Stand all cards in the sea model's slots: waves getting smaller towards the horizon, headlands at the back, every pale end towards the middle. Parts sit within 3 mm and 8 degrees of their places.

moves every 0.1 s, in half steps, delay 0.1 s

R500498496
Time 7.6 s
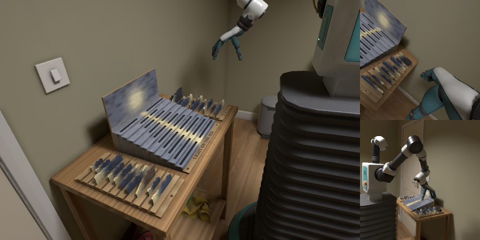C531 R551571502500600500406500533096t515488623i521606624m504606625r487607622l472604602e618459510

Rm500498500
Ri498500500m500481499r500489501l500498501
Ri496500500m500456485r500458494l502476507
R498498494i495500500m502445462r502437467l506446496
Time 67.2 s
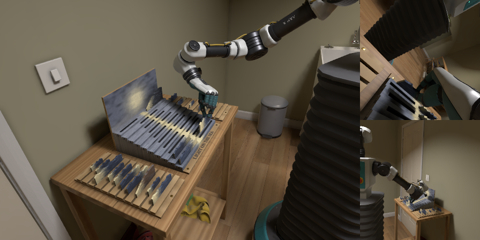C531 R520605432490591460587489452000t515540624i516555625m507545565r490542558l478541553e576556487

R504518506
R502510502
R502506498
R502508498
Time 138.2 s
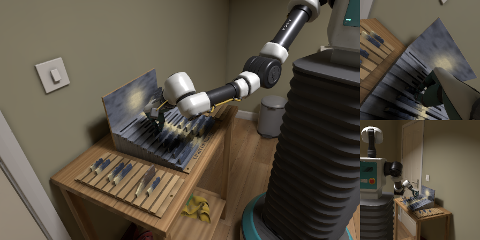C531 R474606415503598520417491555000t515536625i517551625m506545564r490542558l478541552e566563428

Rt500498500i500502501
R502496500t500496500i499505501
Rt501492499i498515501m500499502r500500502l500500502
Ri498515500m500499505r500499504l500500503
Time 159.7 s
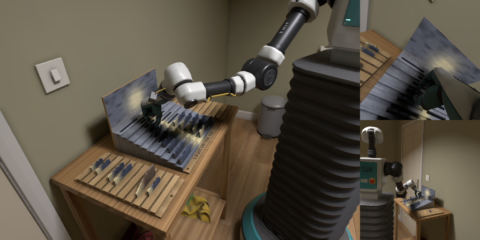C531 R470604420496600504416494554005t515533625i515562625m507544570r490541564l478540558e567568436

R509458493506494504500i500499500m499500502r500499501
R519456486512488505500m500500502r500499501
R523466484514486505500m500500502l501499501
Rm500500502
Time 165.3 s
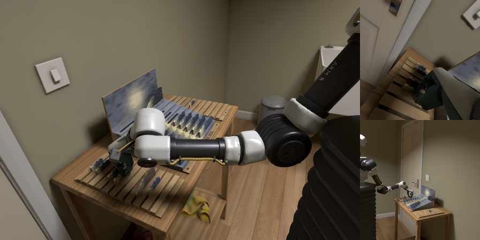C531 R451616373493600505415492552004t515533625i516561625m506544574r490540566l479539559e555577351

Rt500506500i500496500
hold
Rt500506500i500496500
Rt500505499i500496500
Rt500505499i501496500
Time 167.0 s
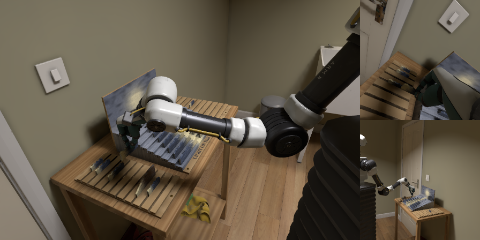C531 R459599390488599502416489553000t515540624i516556625m506544566r490541559l479540553e562580369

R561476607506506500500m500501499r499501499l500501499
R561484603506506498500
R561488603506506496500
R558492602506506496500
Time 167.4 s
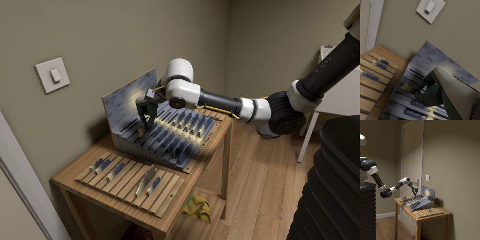C531 R471595411488599506418487556000t515540624i516556625m506545565r490542558l478541552e574576392

R556494598507506493500
R555500590507504491500
R553502582507500491500
R546510569505492492500
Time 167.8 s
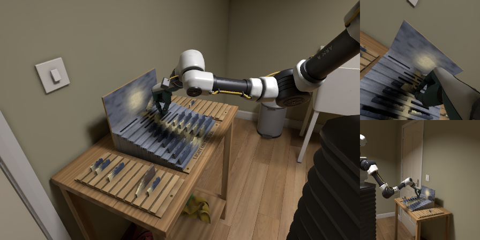C531 R482595431493599510419488558000t515540624i516556625m506545565r490542558l478541552e586565412

R536514553504486494500
R525522530502486496500
R511524513
R502522502
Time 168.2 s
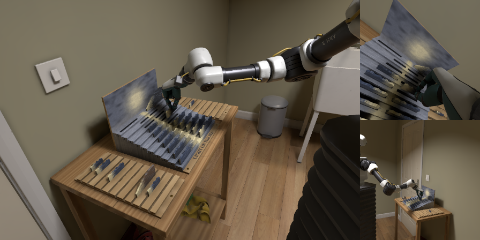C531 R488599440496599512415490551000t515540624i516556625m506545565r490542558l478541552e593556421

hold
R500502496500500500500
hold
hold
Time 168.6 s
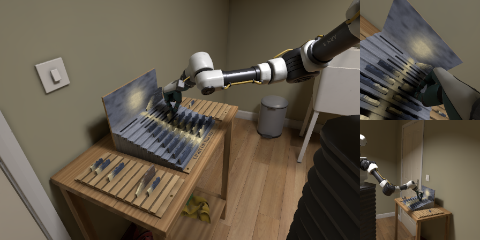C531 R488601440496599512414491551000t515540624i516556625m506545565r490542558l478541552e593557420

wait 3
R498496498
hold
hold
R500498498
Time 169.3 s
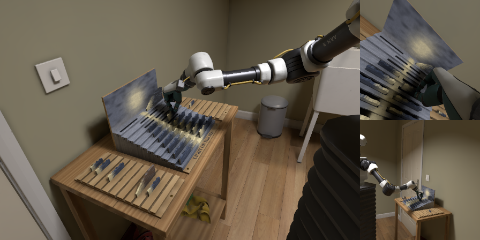C531 R488601440496599512414491551000t515540624i516556625m506545565r490542558l478541552e592557419

hold
hold
R500500496508500499500
R500504494514500499500
R499508492512500499500
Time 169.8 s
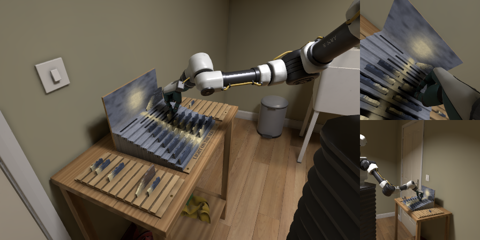C531 R488602440496599516414489551000t515540624i516556625m506545565r490542558l478541552e592560417

R500508496
R500510498
R500510498
R499506492
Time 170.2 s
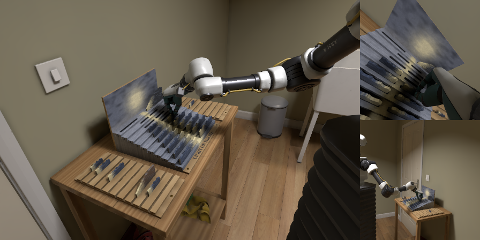C531 R488604440497598518414488550000t515540624i516556625m506545565r490542558l478541552e591563414

R497502490496500502500
R498500494492500505500
R502504502487500507500
R504506506485500507500
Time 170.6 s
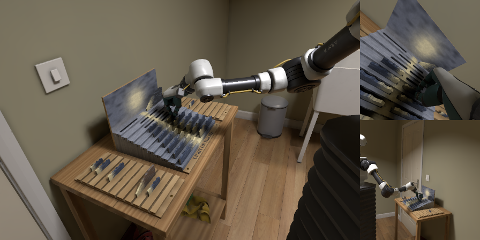C531 R488605439494599514415488551000t515540624i516556625m506545565r490542558l478541552e593562416

R504506506485500507500
R502502502488500505500
hold
hold
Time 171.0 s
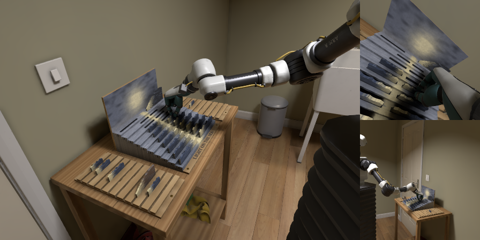C531 R488606440490599505415489552000t515540624i516556625m506545565r490542558l478541552e595558419

hold
Rt501503499i501496499
Rt501500500i500499500
Rt500498500i500502500
Rt500496500i499504500
Rt500496500i499505500
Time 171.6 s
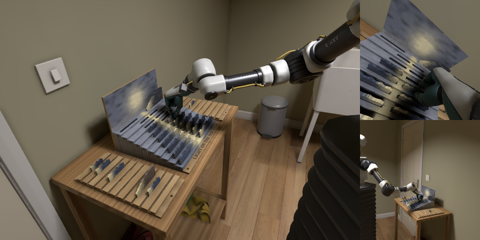C531 R488607440491599505415489552000t515539624i516557626m506545565r490542558l478541552e595558419

R500496498t500496500i499503500
Rt500497500m500500502r500500502l500499501
Ri500502500
R498496498i500502500
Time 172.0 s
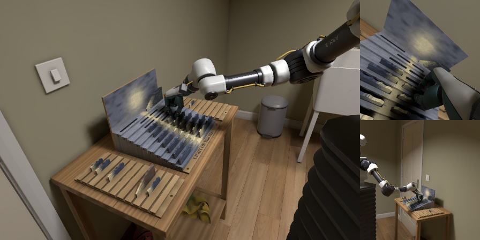C531 R488606440491599505415489552003t515534624i516560625m506545566r490542558l478541553e595558419

R496494500
R496488500
R498476498m500500502r500499502l501500502
R495466488502502500500t500499500m500498504r500498503l501499504
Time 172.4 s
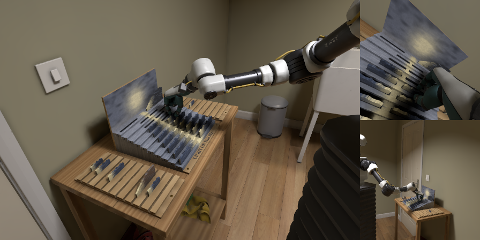C531 R487605440490599506415489552004t515534624i516561625m506545567r490542559l478540553e594557420

R488466475506506500500r500498503
R472472456504506502500m500499504r500499503l500499504
R457480435500504506500l500500502
R443486418497502510500i500499500m500500502r500500502l500500502
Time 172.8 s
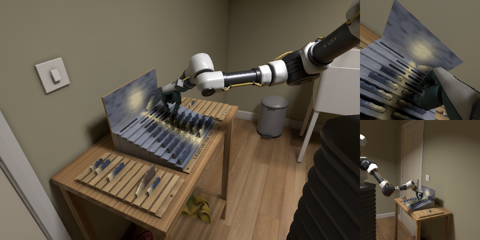C531 R484600435490599508417487554004t515533624i516561625m506543572r490539564l478539558e589564414

R437492411495500510500m500500502
R434498407493498511500r500501502
R434502405493498509500
R434506401493498507500
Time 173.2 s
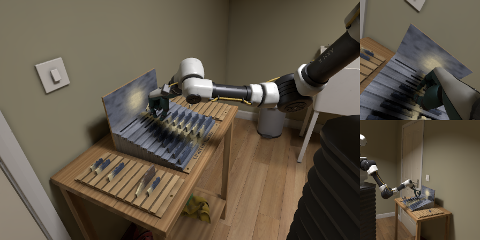C531 R472599418483598504418484554004t515533624i516561625m507543574r490540566l478539559e577576394

R429510393494498502500
R425516388494496500500
R425522386496496496500
R429528389499496492500
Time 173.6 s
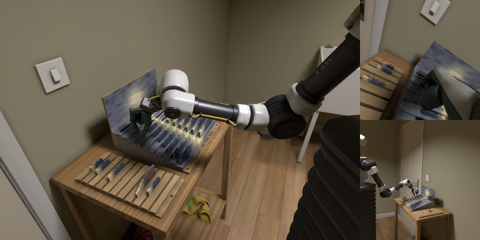C531 R457602397482598499417485554004t515533624i516560625m507543574r490540566l478539559e561579370

R433536393505496488500
R449540412507498487500
R469540444509500489500
R488538475507500491500
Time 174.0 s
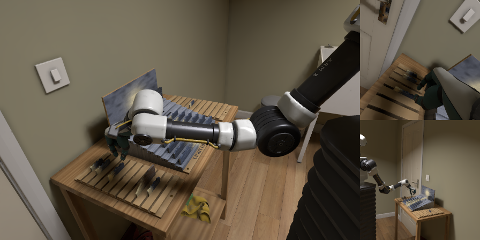C531 R445610378490600502415491552004t515533624i516560625m507543574r490540566l478539559e550574354

R497534492
R502522500
hold
hold
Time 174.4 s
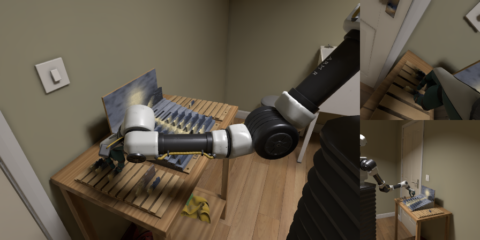C531 R444616376493600504415492551004t515533624i516560625m507543574r490540566l478539559e549573353

R502496498
hold
Rt500504500i500496500
hold
Rt500504500i500495500
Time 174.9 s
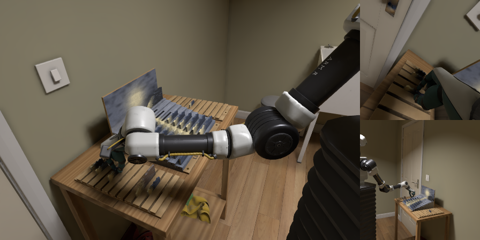C531 R444616376493600504415492551000t515536624i516558626m507543574r490540566l478539559e549573353

Rt500504500i500495500
Rt500504500i501495500
Rt500501500
Rt501504498i501495498m500500499r500500499
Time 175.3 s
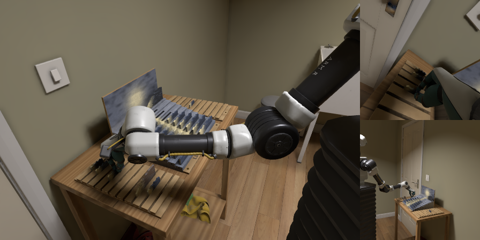C531 R444616376493600504415492551000t515538625i516555626m507543574r490540566l478539559e549573353

Rt501507497i501493497m500500497r500500497l501500497
R502494498
R502480498t501508498i501493498m500500497r500500497
R504462502m500500497r500500497l501501498
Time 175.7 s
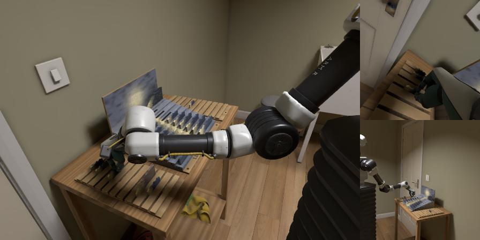C531 R444615376493600504415492551000t515538624i516554626m507543571r490540563l479539557e549573353

R511440515498500504500m500500497l501501498
R521428534i501492497m500500497r500500497l500500498
R537426563500500504500m500500497l500500498
R549430586
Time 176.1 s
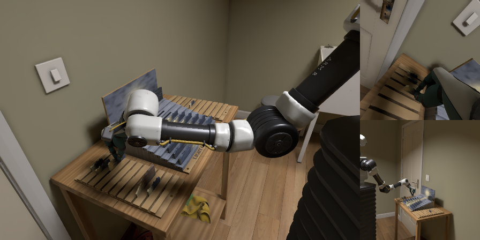C531 R448603383491599504415490551000t515538624i516554626m507543567r490540560l479540554e551575358

R559444604504504502500m500501498r500501498l500501499
R561458609504506500500
R565472613506506498500
R568478617506506498500
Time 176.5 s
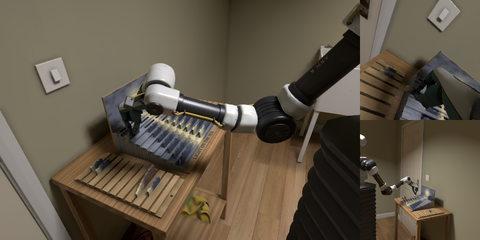C531 R459595404491599506416489554000t515538624i516554626m507544565r490541558l478541553e560576377

R570486617508506495500m500500499r500501499l500501499
R569490613507506493500
R569494609507504491500
R564498599505500494500
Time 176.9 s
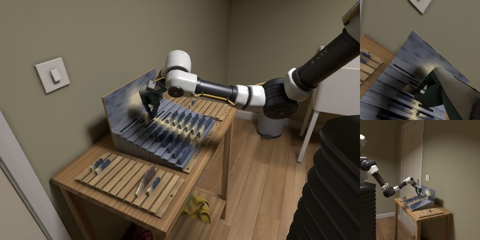C531 R473593427495599511418489556000t515538624i516554626m507544565r490542558l478542552e572571400

R555506584504494494500
R544514567502490496500
R527524538500492498500
R511530513500494500500
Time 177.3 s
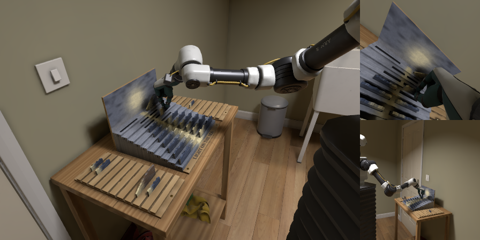C531 R482597442497599513415491552000t515538624i516554626m507544565r490542557l478542552e584561415

R502522498
hold
hold
hold
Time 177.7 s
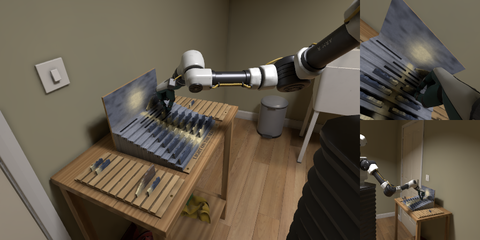C531 R482600441497599513414491551000t515538624i516554626m507544565r490542557l478542552e585562414

R498498498506500500500
R496498496510500497500
R496500494
R498502496
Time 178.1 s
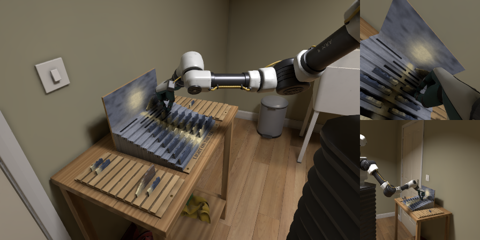C531 R481600441498599517414490550000t515538624i516554626m507544565r490542557l478542552e583564412

R500506498
R502508500
R502510498
R500510496
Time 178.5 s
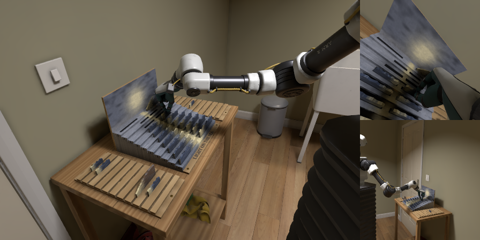C531 R481602442498599517414490550000t515538624i516554626m507544565r490542557l478542552e583565411

R497506492
R497500490496498502500
R500500496492498505500
R502502502487500507500
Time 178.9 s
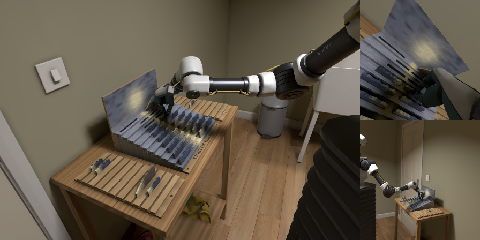C531 R481603441497599515414490550000t515538624i516554626m507544565r490542557l478542552e583565411

R504504506483500509500
R504504506483500509500
R504502504488500505500
R502498500
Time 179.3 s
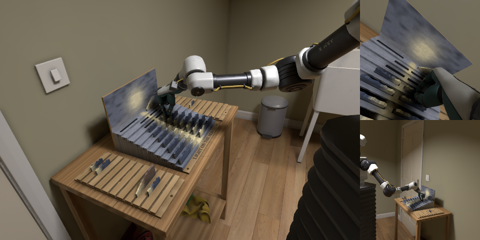C531 R481605442491600504415491551000t515538624i516554626m507544565r490542557l478542552e587561415

hold
hold
Rt501504499i501496499
Rt500501500i500499500
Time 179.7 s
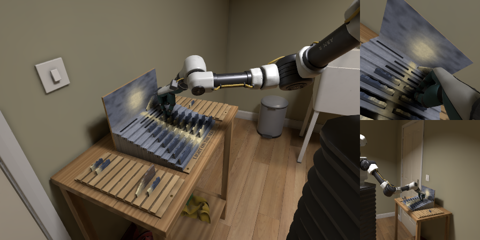C531 R481605442492600504415491551000t515538624i516554626m507544565r490542557l478542552e587561415

Rt500498500i500502500
Rt500496500i499504500
Rt500494499i499506499m500500502r500500502l500500502
Rt500495500m500501504r500498503l500498504
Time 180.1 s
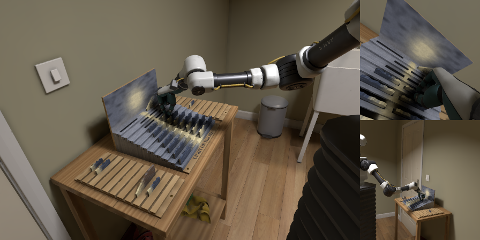C531 R481605442492600504415491551001t515534624i516557625m507544565r490542558l478542552e587561415

Rt500498500i499505500m500500504r500499506l500499503
Rm500501504l501498504
Rt500501500i499504501m500498505r500500504l501499504
R500496498l501499503
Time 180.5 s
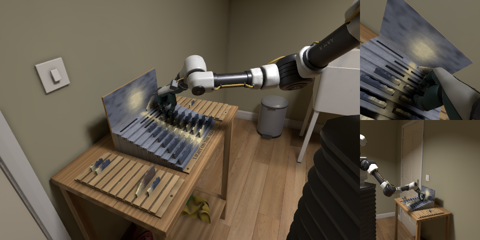C531 R481605441492600504415491551005t515532624i516559625m507545571r490541564l479539558e587561415

R500486498i499504501m499499504r500500502l500500502
R498470498
R486462479498502502500i500501500
R466466449494504504500i500498500
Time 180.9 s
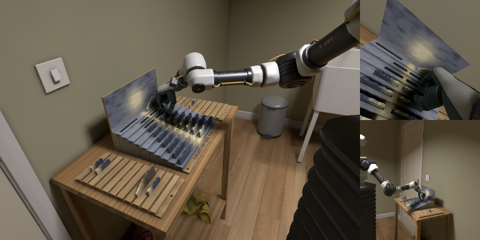C531 R480601441491600503415491551006t515533624i515563626m506544574r490541566l478539559e586560417

R443478418489504507500
R428486402485500509500
R421494394483498511500
R419498392481496514500
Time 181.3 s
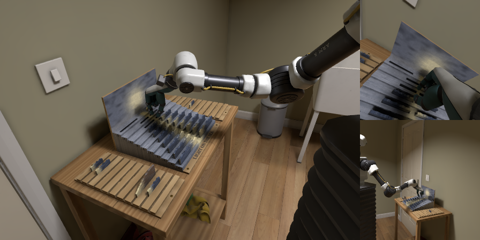C531 R468598423485599494416491553005t515533624i515561626m506544574r490541566l478539559e574570402

R417504390481496516500
R415508393483494513500
R415516397485496511500
R414524401485498509500
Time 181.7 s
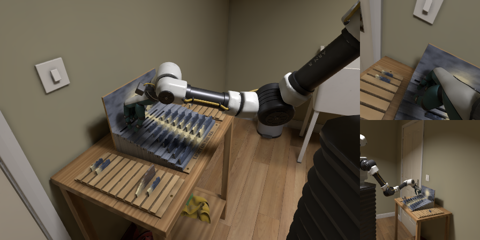C531 R450600402478596482415490552004t515533624i515561626m506544574r490541566l478539559e559574383

R416534408487500507500
R421542418488502503500
R437546437492502499500
R461546461496504496500
